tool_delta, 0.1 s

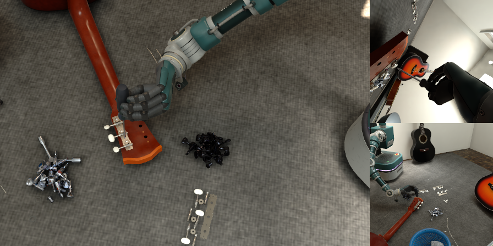R -61 840 470, -91 2 -41, 40 -20 -90, 19, tips 4 28 123, 21 61 125, 4 63 126, -14 63 123, -27 63 109. Camera 1004, 7 88 46, 100 -8 0

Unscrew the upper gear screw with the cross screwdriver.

R500503500531500501485t505522494i499489496m500492497r501495499l500500500
